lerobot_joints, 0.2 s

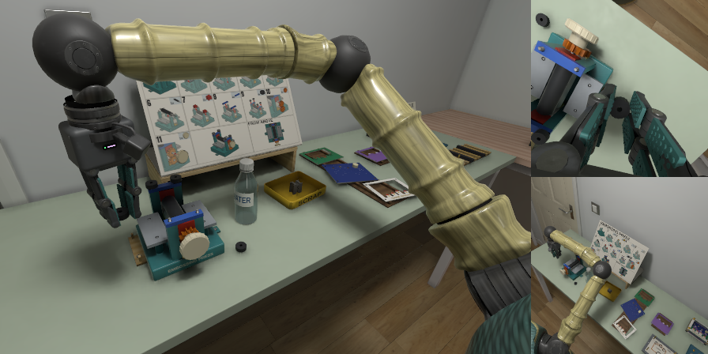R joints 130 30 70 93 -56 -91 -101, 727 -72 184, 1 0 -100, 39 92 0, 21. Torso joints 396. Base. Camera 395 201 458, 25 -83 -49, -95 -32 5
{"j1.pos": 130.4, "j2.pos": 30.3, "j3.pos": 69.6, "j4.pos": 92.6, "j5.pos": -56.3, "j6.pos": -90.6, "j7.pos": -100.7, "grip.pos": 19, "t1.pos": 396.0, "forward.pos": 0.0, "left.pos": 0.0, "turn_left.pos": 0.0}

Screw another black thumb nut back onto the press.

{"j1.pos": 128.9, "j2.pos": 34.8, "j3.pos": 73.6, "j4.pos": 96.2, "j5.pos": -58.0, "j6.pos": -93.8, "j7.pos": -124.1, "grip.pos": 11, "t1.pos": 395.7, "forward.pos": 0.0, "left.pos": 0.0, "turn_left.pos": 0.0}
